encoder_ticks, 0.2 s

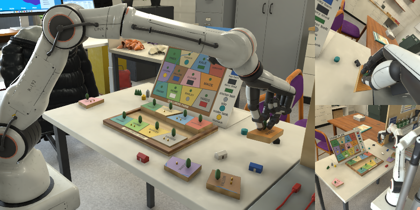R joints 47 26 77 17 50 -60, 624 -462 904, 9 -2 -100, 95 -28 9, 3, tips 21 54 177, 34 77 178, 9 80 178, -14 57 86, -29 56 78. Torso joints 315. Base. Camera -195 -837 1284, 66 67 -35, 71 -70 -1
2583,2339,2929,2241,2617,1370,3,21,54,177,34,77,178,9,80,178,-14,57,86,-29,56,78,315,0,0,2048

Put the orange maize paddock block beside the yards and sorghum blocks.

2542,2260,3013,2142,2545,1588,0,22,64,174,32,71,176,9,75,176,-15,58,82,-30,58,74,315,0,0,2048
